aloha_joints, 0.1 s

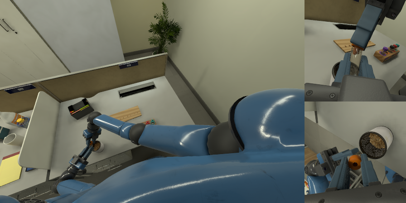R joints -47 42 40 36 -74 -169, 406 319 162, -30 50 -81, 38 -72 -59, 26. L joints 63 -2 69 79 -102 -107, 383 339 130, 74 -67 -10, -66 -74 13, 22. Torso joints 758. Base. Camera 97 -24 922, 53 -19 -83, -33 -94 0
[1.100, -0.030, 1.208, 1.371, -1.773, -1.867, 0.23, -0.822, 0.727, 0.700, 0.626, -1.291, -2.954, 0.27, 0.758, 0.000, 0.000, 0.000]

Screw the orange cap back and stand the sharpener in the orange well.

[1.096, -0.020, 1.204, 1.364, -1.774, -2.042, 0.15, -0.827, 0.735, 0.671, 0.628, -1.265, -2.955, 0.19, 0.758, 0.000, 0.000, 0.000]
